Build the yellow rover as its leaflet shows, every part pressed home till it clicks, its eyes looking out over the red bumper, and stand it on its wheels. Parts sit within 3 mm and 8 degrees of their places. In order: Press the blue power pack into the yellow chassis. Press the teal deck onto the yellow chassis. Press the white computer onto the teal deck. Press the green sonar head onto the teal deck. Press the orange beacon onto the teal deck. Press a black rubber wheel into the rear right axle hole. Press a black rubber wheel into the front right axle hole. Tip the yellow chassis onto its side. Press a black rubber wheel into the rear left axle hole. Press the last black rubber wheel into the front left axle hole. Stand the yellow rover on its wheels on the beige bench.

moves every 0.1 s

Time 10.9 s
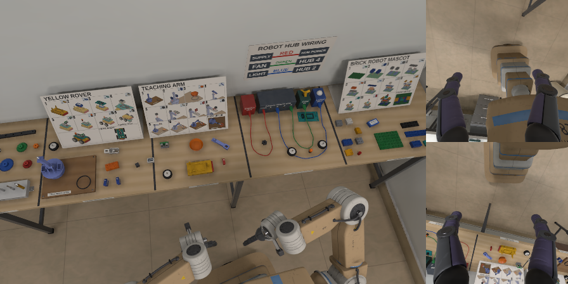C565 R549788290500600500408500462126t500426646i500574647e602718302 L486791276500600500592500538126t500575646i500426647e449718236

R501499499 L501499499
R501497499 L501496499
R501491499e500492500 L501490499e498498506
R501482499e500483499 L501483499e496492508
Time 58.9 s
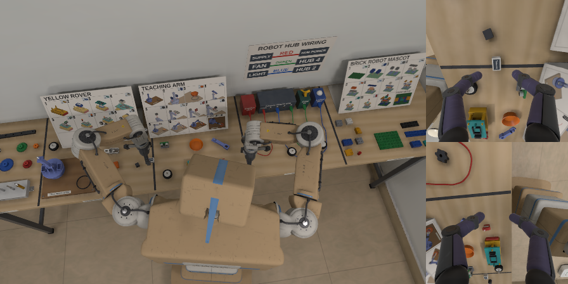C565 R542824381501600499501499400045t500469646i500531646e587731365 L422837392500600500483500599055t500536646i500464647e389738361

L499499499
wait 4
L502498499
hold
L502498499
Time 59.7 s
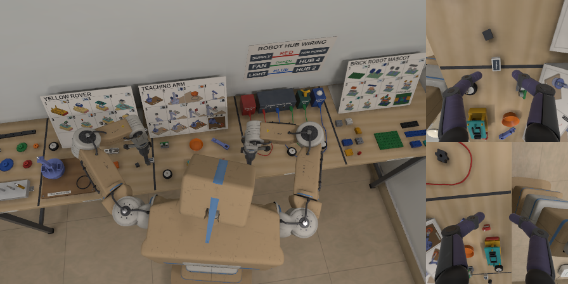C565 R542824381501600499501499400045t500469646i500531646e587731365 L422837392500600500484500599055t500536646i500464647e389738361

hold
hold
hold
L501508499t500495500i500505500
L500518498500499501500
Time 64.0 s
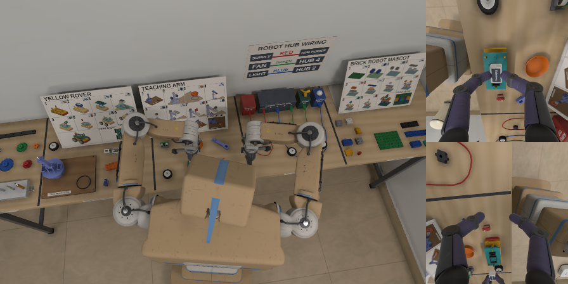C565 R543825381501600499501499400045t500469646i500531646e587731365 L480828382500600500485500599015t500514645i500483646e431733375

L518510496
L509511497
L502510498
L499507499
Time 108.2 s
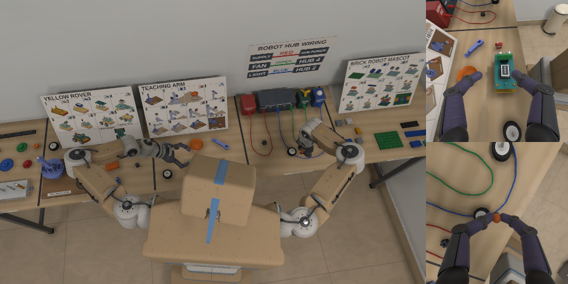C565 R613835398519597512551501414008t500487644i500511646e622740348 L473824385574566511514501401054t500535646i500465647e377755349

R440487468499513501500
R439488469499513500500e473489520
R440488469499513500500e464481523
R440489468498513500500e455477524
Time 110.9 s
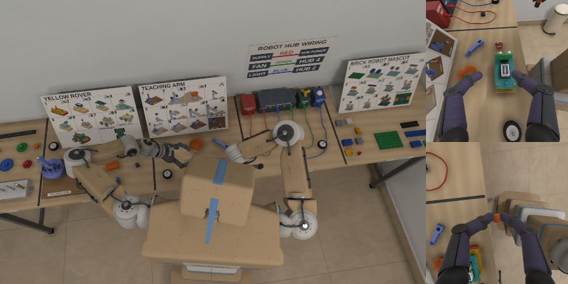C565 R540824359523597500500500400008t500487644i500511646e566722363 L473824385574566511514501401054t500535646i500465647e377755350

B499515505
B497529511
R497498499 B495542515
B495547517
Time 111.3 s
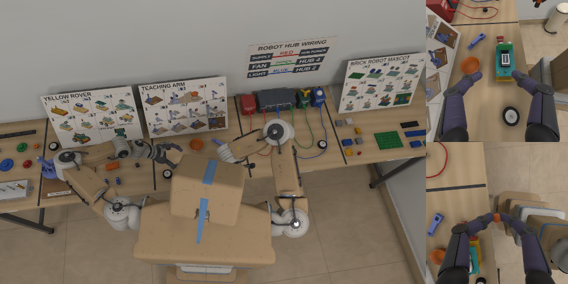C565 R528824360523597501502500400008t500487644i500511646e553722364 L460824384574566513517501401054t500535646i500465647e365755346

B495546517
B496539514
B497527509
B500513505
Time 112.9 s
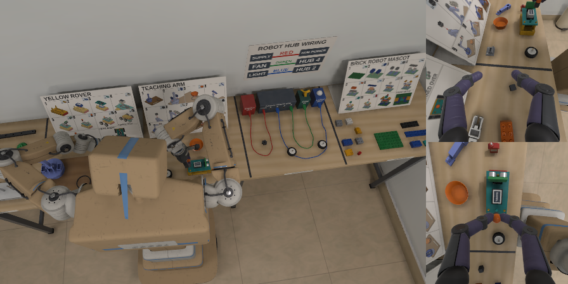C565 R474823380523597503513500401008t500487644i500511646e498722388 L403824396572566521527501404054t500535646i500465647e313755349

hold
R500506500 L499499500
R503512500
R504514499 L502498499
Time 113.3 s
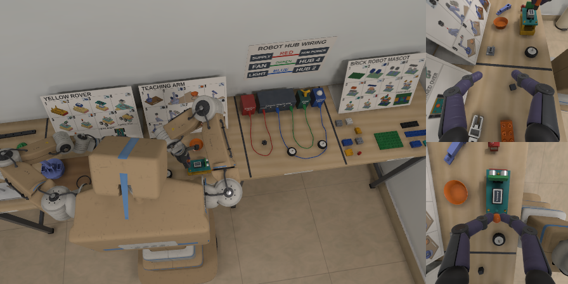C565 R473826380523597503513500401008t500487644i500511646e498724388 L403824397572566521528501404054t500535646i500465647e313755348

R503513499
R501511499
R501507500
R501505499
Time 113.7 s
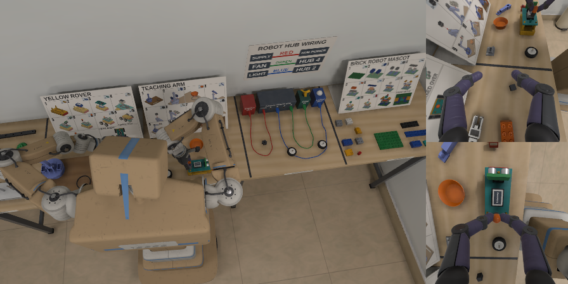C565 R474831380523597503513500401008t500487644i500511646e497728389 L403824397572566521527501404054t500535646i500465647e313755348

R501504499500500501500
R501502499
R501501499
hold
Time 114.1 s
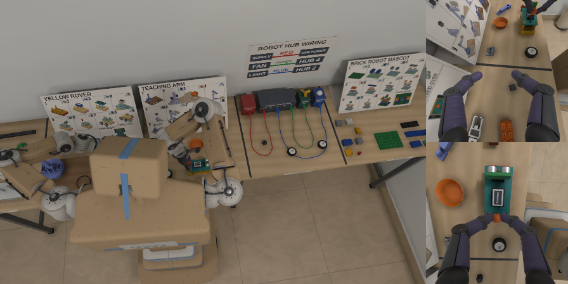C565 R474832380522597503513500401008t500487644i500511646e497729389 L403824397572566521527501404054t500535646i500465647e313755348

hold
hold
R502499499499501500500
R503500499497501500500
R503501498497500500500
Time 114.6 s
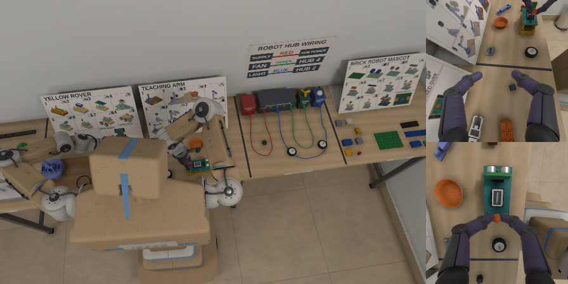C565 R474833380522597501513498401008t500487644i500511646e498729389 L403824397572566521527501404054t500535646i500465647e313755348

R502502498
R501503499
R501504499
R501506499
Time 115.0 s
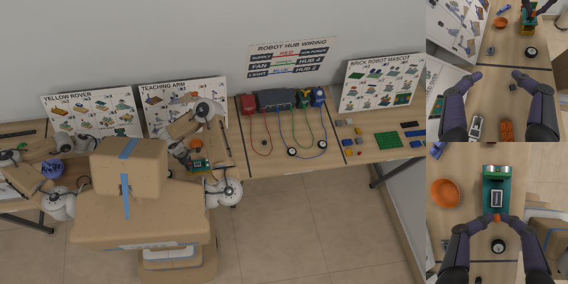C565 R474834380522597500513497401008t500487644i500511646e498731390 L403824397572566521527501404054t500535646i500465647e313755348

R501508499
R501509499
R501509498
R501510498
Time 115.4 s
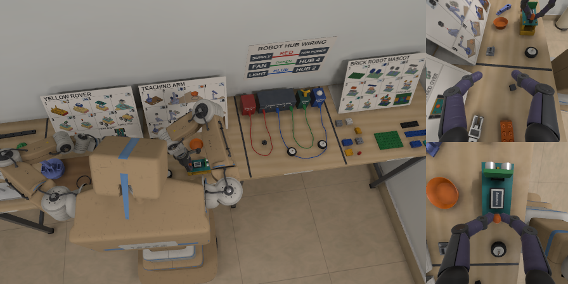C565 R474837380523597500513497401008t500487644i500512646e497733390 L403824397572566521527501404054t500535646i500465647e313754348

hold
R501506498
R501505498
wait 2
R501502498
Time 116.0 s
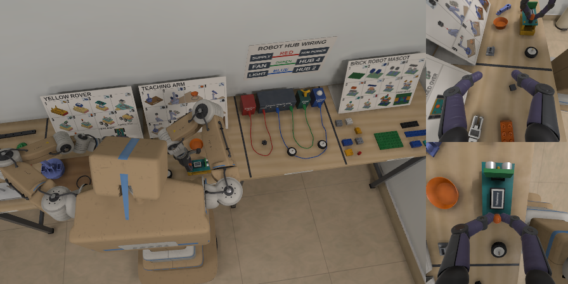C565 R474838380523597500513497401008t500488644i500512645e497733390 L403824397572566521527501404054t500535646i500465647e314755348

R501499498
R501499498
hold
hold
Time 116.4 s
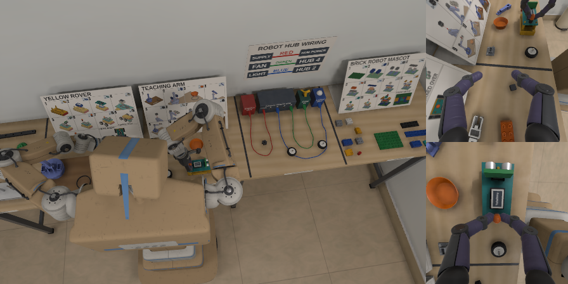C565 R474837380522597500513497401008t500487644i500512646e497733390 L403824397572566521527501404054t500535646i500465647e313755348

R501499498t500518492i500472486
R501498498t500501500i500499500
R501497498t500498500i500502500
R501495499t500497499i500504499
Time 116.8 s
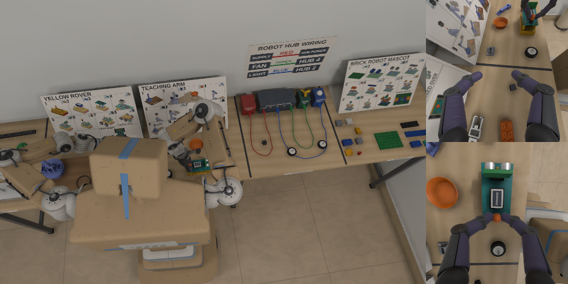C565 R474837380522597500513497401013t500484645i500514647e497733390 L403824397572566521527501404054t500535646i500465647e313755348

R501489499t500490500i500512500
R501481500500502500500t500474500i500527499
R503475501498510500500t500478501i500524500
R506474504495519501500t500487501i500515500
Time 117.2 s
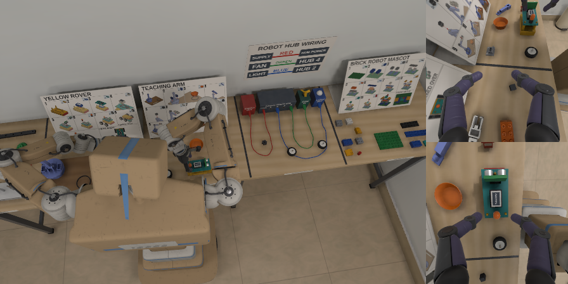C565 R475829380522597496504495400058t500462645i500536646e500728390 L403824397572566521527501404054t500535646i500465647e313755348

R509480507493530500500
R510489509491538498500
R511496510490541495500
R511499510489541493500
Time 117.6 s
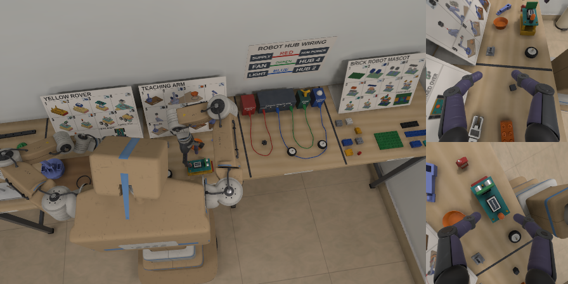C565 R478825383518595477460486410060t500462646i500539646e510729391 L403824397572566521527501404054t500535646i500465647e313755348

R511501510489540491500
R510503509489538489500t500499500e496511502
R509505508490534488500e490510502
R508506507491529488500e485513501
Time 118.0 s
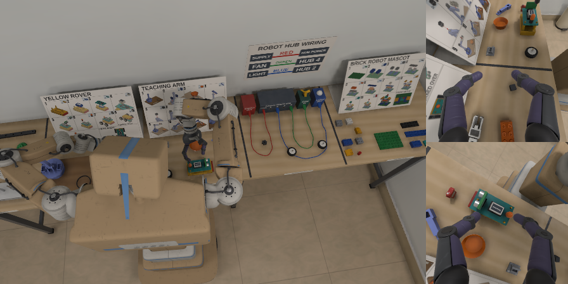C565 R482826387512587451414485451061t500461646i500539646e511734392 L403824397572566521528501404054t500535646i500465647e313754348

R508506505492525488500
R507506505493521489500
R506506503494517490500e479513498
R505505502495513492500e480511499
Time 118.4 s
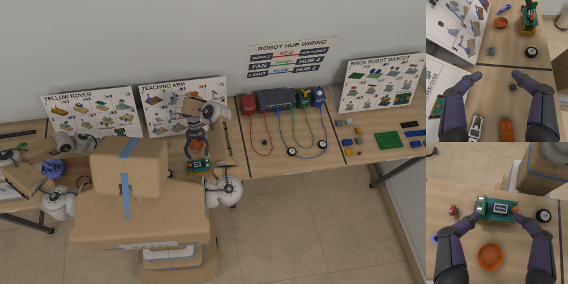C565 R484829389509579439402496479061t500461646i500539646e504740392 L403824397572566521527501404054t500535646i500465647e313754348

R505504501496509494500
R504503500497506496500
R502501499499503498500
hold
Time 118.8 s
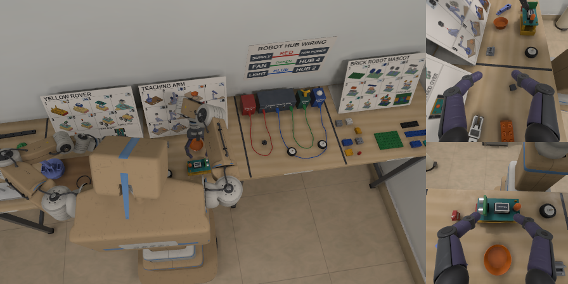C565 R485830390508576436401500487061t500461646i500539646e500743392 L403824397572566521527501404054t500535646i500465647e313754348

hold
R502498498500500500500
hold
R501499498t500497501i500503501
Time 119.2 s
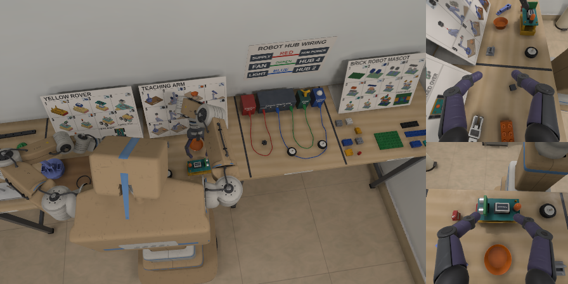C565 R485830390508576436401500487061t500461646i500539646e500743392 L403824397572566521527501404054t500535646i500465647e313754348

Rt500480501i500519501
Rt500457494i500543495
Rt500447484i500555485
Rt500458481i500547480
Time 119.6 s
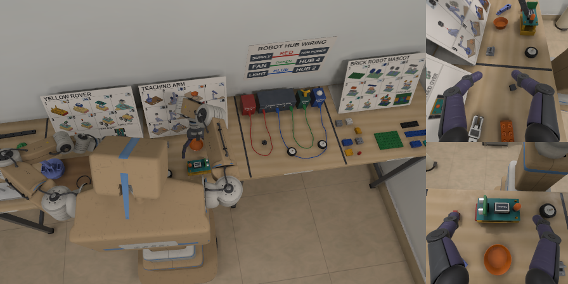C565 R485830390508576436401500487126t500415638i500584641e500743392 L403824397572566521527501404054t500535646i500465647e313755348

Rt500476484
Rt500490492i500512491
hold
Rt500492494
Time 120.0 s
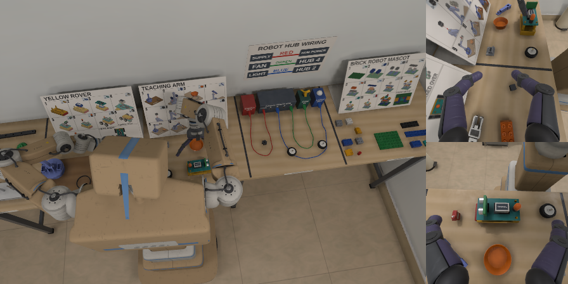C565 R485830390508576436401500487126t500399628i500602629e500743392 L403824397572566521527501404054t500535646i500465647e313755348

Rt500510507i500484510
R502506496t500515512
R502514495i500486509
R502522493500499500500t500507505
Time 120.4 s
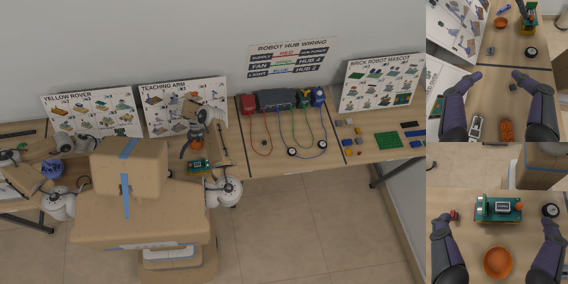C565 R485834389508576436401500487126t500412638i500587638e500746392 L403824397572566521527501404054t500535646i500465647e313754348

R502526492
R501527492501499500500
R501525492501499501500
R502521493
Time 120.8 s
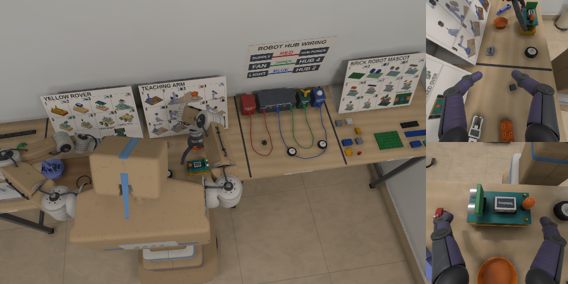C565 R485846387509576436401500485126t500414639i500586639e499754391 L403824397572566521527501404054t500535646i500465647e313754348

R502516494
R502512496
R501508496
R501505497
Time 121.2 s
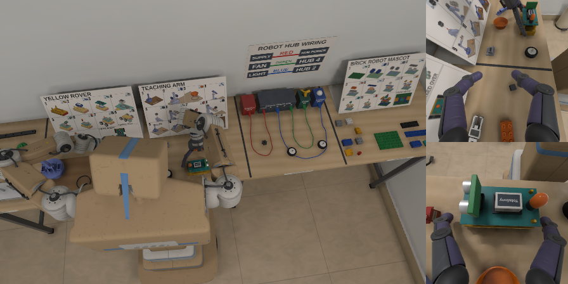C565 R485851385509577436401500485126t500414639i500586639e498758390 L403824397572566521527501404054t500535646i500465647e313754348

R501502498
R502500498
hold
R501499498
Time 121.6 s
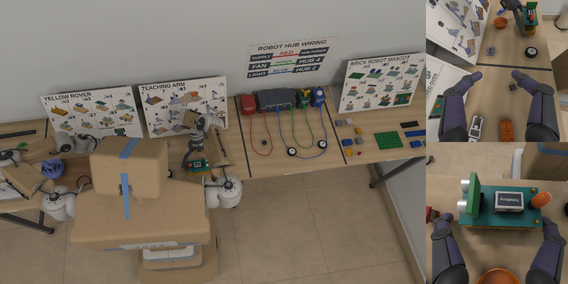C565 R485851385509577436401500485126t500414639i500586639e498759390 L403824397572566521527501404054t500535646i500465647e313754348

hold
hold
Rt500505503i500495503
hold
Rt500505503i500495503
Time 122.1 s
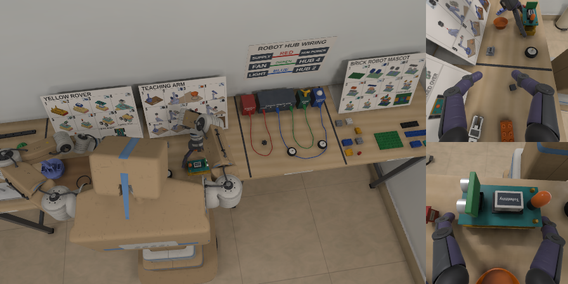C565 R485852385509577437401500485126t500417641i500583641e498759390 L403824397572566521527501404054t500535646i500465647e313755348

Rt500503502i500496503
Rt500503502i500496503
Ri500496503
Rt500503502i500494503
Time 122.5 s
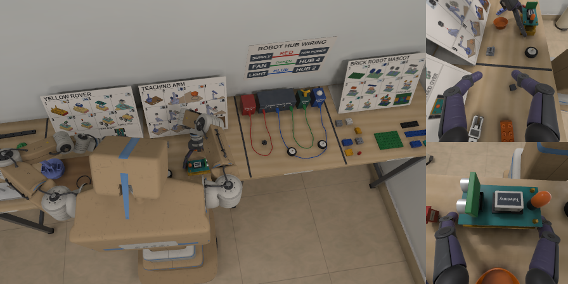C565 R485851385509577437401500485126t500421643i500579644e498759390 L403824397572566521527501404054t500535646i500465647e313755348

Rt500503502i500494503
Rt500504502i500494502
Rt500504502i500499500
Rt500504501
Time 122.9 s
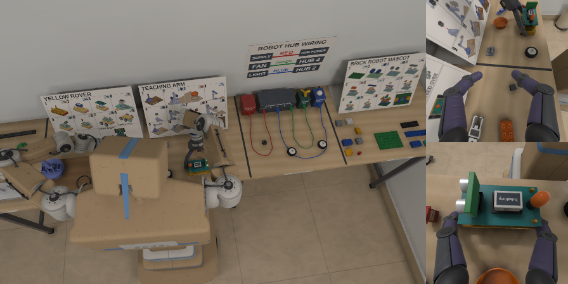C565 R485851385509577437401500485126t500425646i500575646e498759390 L403824397572566521527501404054t500535646i500465647e313755348

Rt500501500i500497501
Rt500513504i500474507
Rt500530506i500448505
R501497498t500545505i500428497
R502490498t500546505i500431497
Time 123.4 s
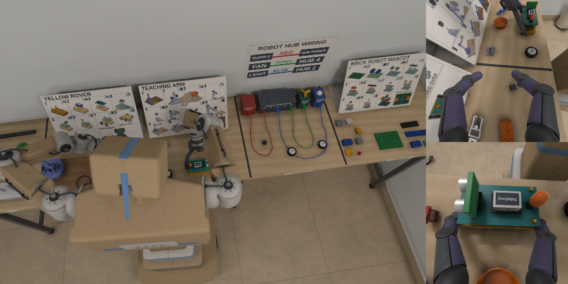C565 R485851385509577437401500485126t500426646i500569647e498759390 L403824397572566521527501404054t500535646i500465647e313755348

R502480498t500549504i500432494
R508469500502501497500
R516461501504503494500t500548504
R531463505509506489500
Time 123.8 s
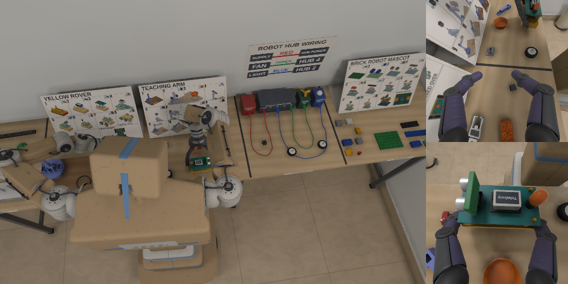C565 R488841386511578439401504487126t500427646i500570647e505750392 L403824397572566521527501404054t500535646i500465647e313755348

R546468508514510484500e540460502
R556474510517512481500e539463498
R559476510519513480500e537467494
R559479511520513481500e535474492
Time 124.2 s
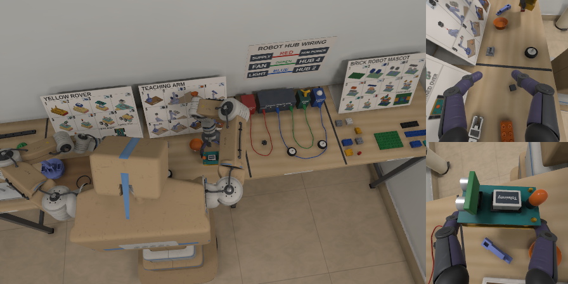C565 R509830391523587456405529506126t500427646i500570647e523735392 L403824397572566521527501404054t500535646i500465647e313755348

R560482511521514481500
R559485511522514482500
R561488511523514483500
R561490512524514484500
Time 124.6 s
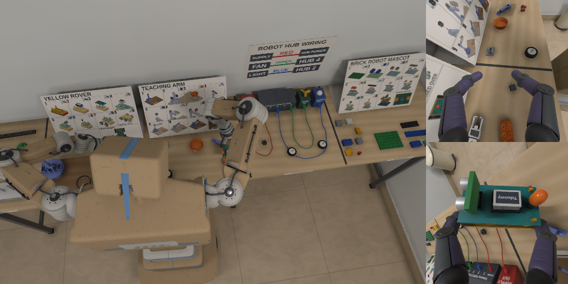C565 R534825396539589478418545536126t500427646i500570647e538727387 L403824397572566521527501404054t500535646i500465647e313755348

R561493512525514485500e528495487
R562497512526514486500e527498487
R562499511526513487500e526503487
R559502511526512489500e526508487
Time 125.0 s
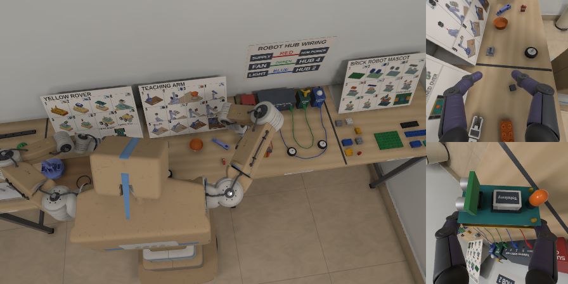C565 R559824402553585500437540567126t500427646i500570647e551726381 L403824397572566521527501404054t500535646i500465647e313754348

R556504510526511490500e527514486
R552505510525510492500e526519486
R547507508522509493500e525522485
R540506507519507494500e522521485
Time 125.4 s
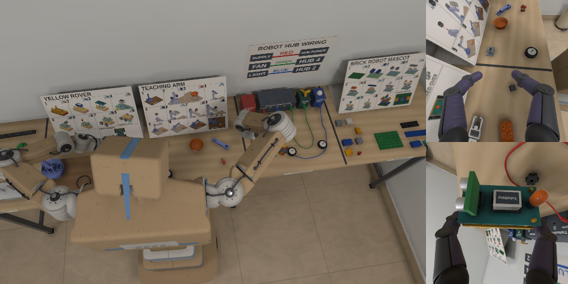C565 R580827407564575519452519586126t500427646i500570647e562733374 L403824397572566521527501404054t500535646i500465647e313755348

R535506505517506495500e521524485
R529506504514505496500e518522486
R524506503511503497500e515518486
R517503503508502498500e510512489
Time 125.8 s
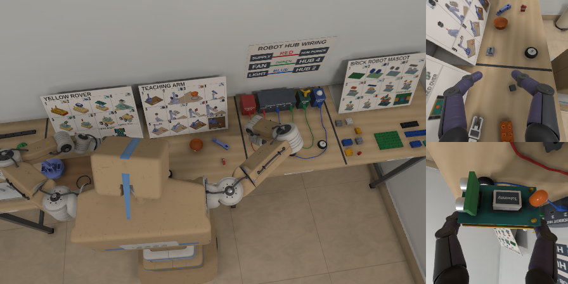C565 R593830410569567528459504591126t500427646i500570647e570741368 L403824397572566521527501404054t500535646i500465647e313755348

R512502501506501498500e506509492
R506500500e504507495
R501499499e502506496
hold
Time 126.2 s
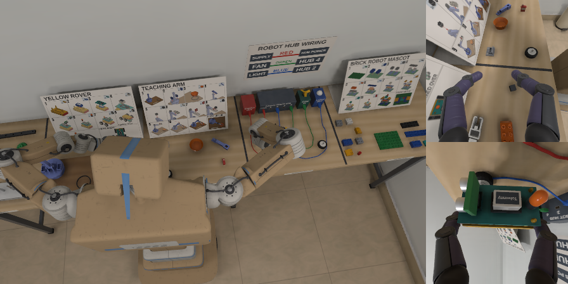C565 R596831410570564531460499592126t500427646i500570647e572744365 L403824397572566521527501404054t500535646i500465647e313754348

hold
R499498499
hold
R500498499
R505500502500501501500
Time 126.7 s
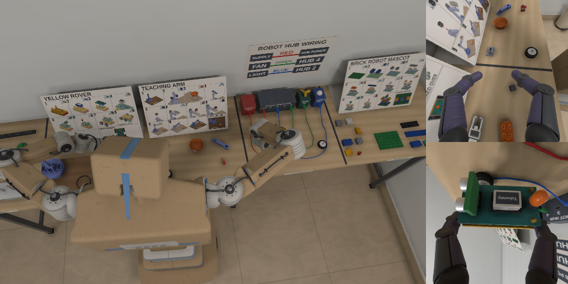C565 R596831410570564531460500592126t500427646i500570647e573745364 L403824397572566521527501404054t500535646i500465647e313754348

R509502505499502502500e505506495
R508505504499502502500e504508496
R504506500e502509497
R500505499e501506500
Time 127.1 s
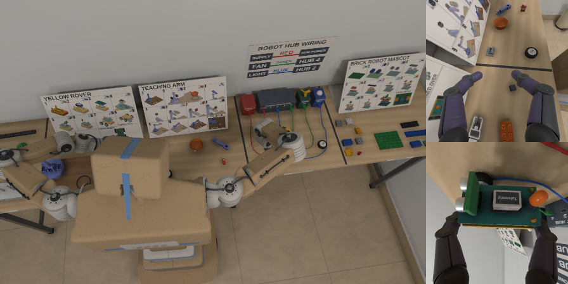C565 R599835412570566528462500593126t500427646i500570647e574747363 L404824397572566521527501404054t500535646i500465647e313755348

R499504499e501506500
R499503499e500506500
R499504499e499507500
R499504499e498506501
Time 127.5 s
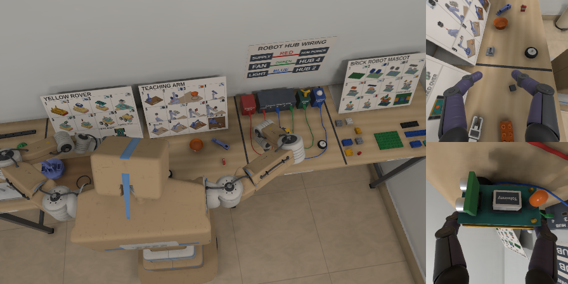C565 R599837412570566528462500593126t500427646i500570647e574750362 L403824397572566521527501404054t500535646i500465647e313755348

R499505498e498506501
R499506499
R499506499
R498507499
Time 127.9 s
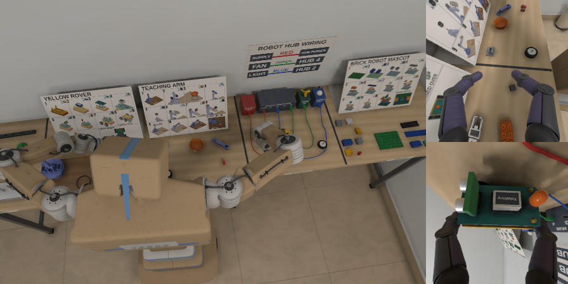C565 R599839412570565528462500593126t500427646i500569647e573752363 L403824396572566521527501404054t500535646i500465647e313754348

R499509499
Re501508497
R500507498
R501507497
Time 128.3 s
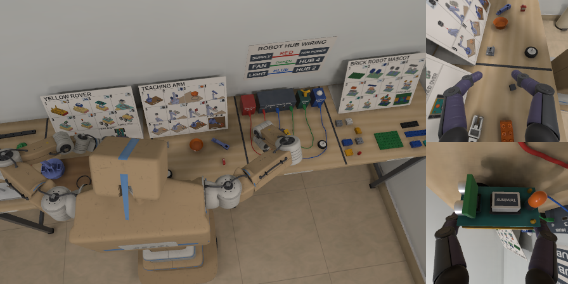C565 R599840412570565528462501593126t500427646i500569647e573754363 L403824396572566521527501404054t500535646i500465647e313755348

hold
hold
R501492498501500501500
R502478499501501500500
R513468498501503500500
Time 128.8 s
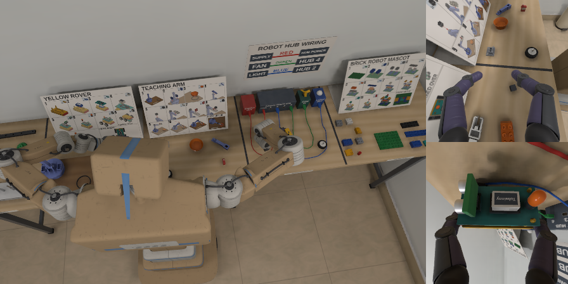C565 R600835413571565528463500593126t500427646i500569647e574753361 L404824397572566521527501404054t500535646i500465647e313755348

R524468495500505500500
R540476492499507500500
R550487491498509500500
R552494492499509500500
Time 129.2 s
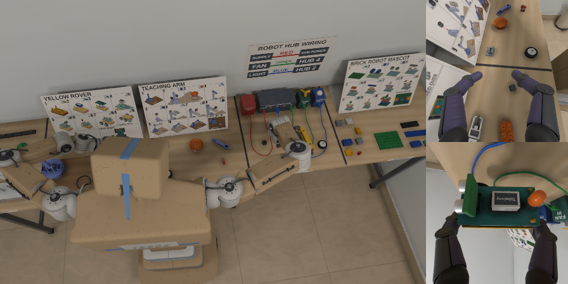C565 R617828410573566519473502596126t500427646i500569647e579749354 L403824397572566521527501404054t500535646i500465647e313754348

R547498492499508500500
R541499493500507500500
R535500493500507500500e495502508
R527501494500505500500
